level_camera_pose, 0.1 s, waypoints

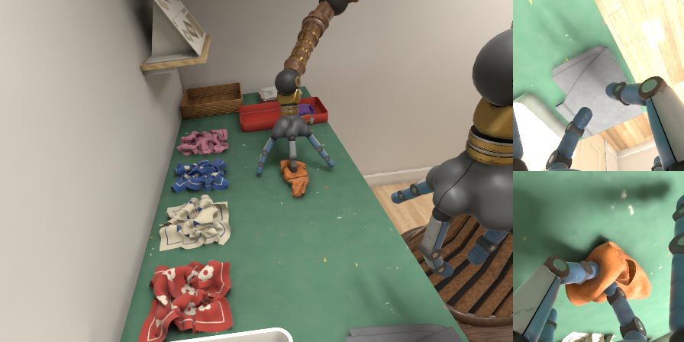R 63 614 996, -1 95 -30, -2 -30 -95, 5, tips 0 -12 176, 129 0 171, 0 13 176, -116 0 177. L 261 405 357, 0 100 0, 95 0 31, 35, tips 0 27 179, 146 0 157, 0 -27 179, -146 0 158. Base. Camera 644, -5 52 85, 99 10 0
R516654499499595470498470405005t500500500i500500500m500500500r500500500 L565601339500600500595500531035t500500500i500500500m500500500r500500500 B500500500

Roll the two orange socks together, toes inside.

R516652498500599484498484401000t500515490i501500499m500477485 L565601339500600500595500530035
